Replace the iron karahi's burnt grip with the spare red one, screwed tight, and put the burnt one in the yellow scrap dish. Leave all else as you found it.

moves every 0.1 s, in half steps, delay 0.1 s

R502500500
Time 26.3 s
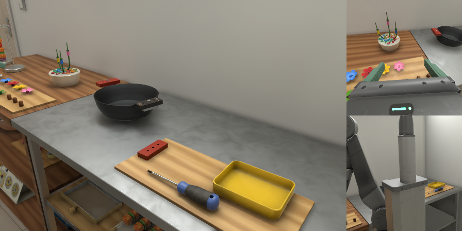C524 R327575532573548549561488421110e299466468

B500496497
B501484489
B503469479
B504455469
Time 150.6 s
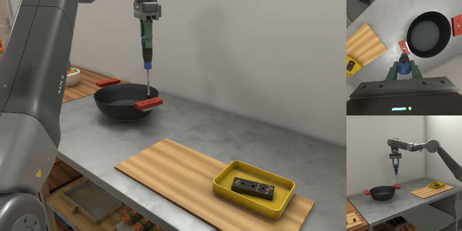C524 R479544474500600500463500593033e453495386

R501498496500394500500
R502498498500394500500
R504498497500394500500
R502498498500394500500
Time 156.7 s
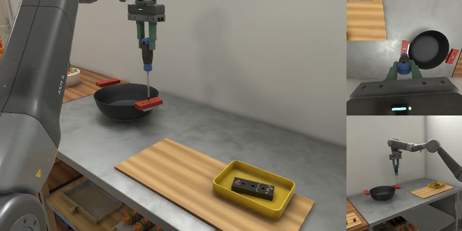C524 R479546474500600500423500564033e453495386

hold
hold
hold
R501502496500522500500
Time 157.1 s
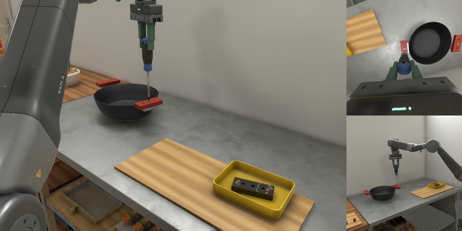C524 R479546474500600500437500578033e453495386

R501502496500538500500
R502502498500530500500
hold
hold
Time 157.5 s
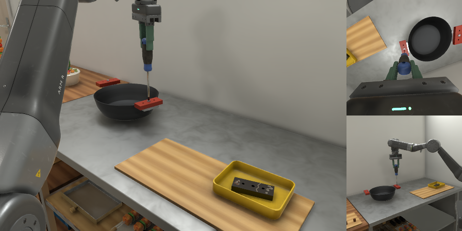C524 R479546474500600500450500587033e453495386

hold
R500502498500522500500
R500502498500538500500
R500502498500530500500
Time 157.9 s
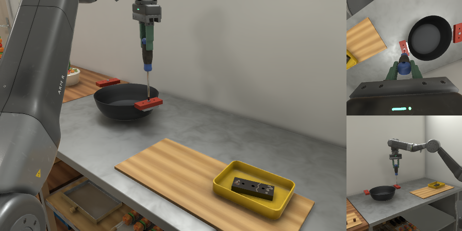C524 R479546474500600500456500590033e453495386

R502502498500514500500
hold
hold
R502502498502524500500
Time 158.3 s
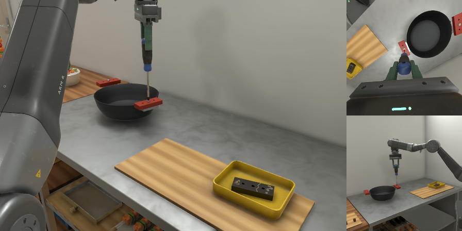C524 R479546474500600500466500594033e453495386

R502502498502540500500
R502502498500532498500
hold
hold
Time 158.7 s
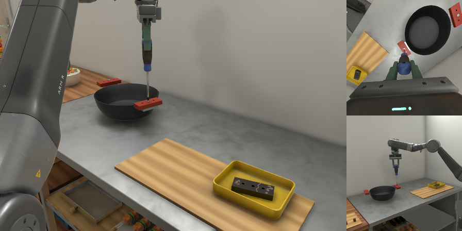C524 R479546474500600500482500598033e453495386

R502502498502504500500
hold
hold
R502500500502500500500
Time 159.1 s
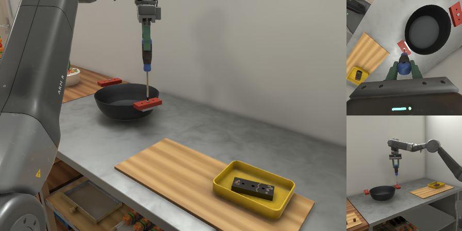C524 R479546474500600500483500599033e453495386

R502498500502496500500
R502492500502494500500
R503484495502492500500
R509476480500498502500
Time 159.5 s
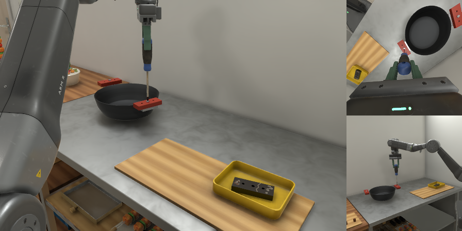C524 R479545474500600500480500598033e453496386

R515472461499504506500
R525480436498510511500
R532492417497516517500
R533508404498518523500
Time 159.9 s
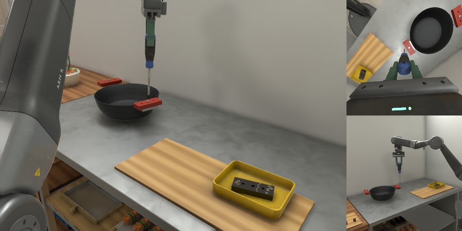C524 R483541465494600499484500599033e455489379

R531524403498518525500
R527536406501520526500
R526542410503522528500
R527544412505524530500
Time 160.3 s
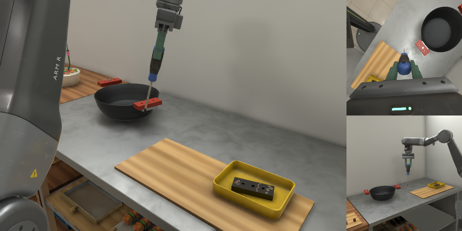C524 R489547445475597502499498600033e461478364

R527544412505524528500
R528540409505524526500
R528538409507524525500
R528536407506524523500
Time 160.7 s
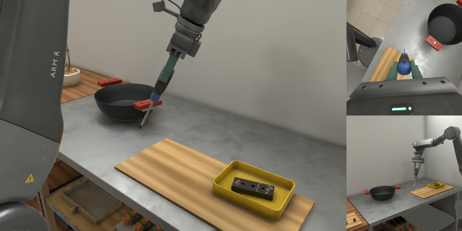C524 R495557426457590512518495598033e466473351

R526536408506524523500
R526536410506524523500
R527540412506524523500
R527540414506526523500
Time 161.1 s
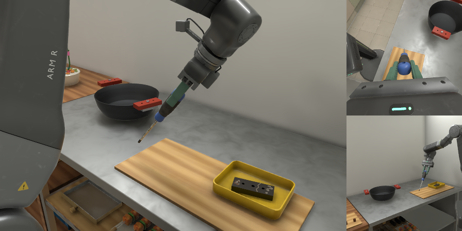C524 R501565407446580526536495593033e471470341

R527542414508528523500
R527540412508528523500
R527540414508526521500
R522538429505522517500
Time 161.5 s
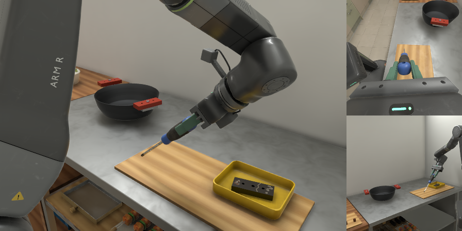C524 R506573391440569540553497585033e479470334

R514538445504518513500
R506532466
R501526484500504502500
R499514496
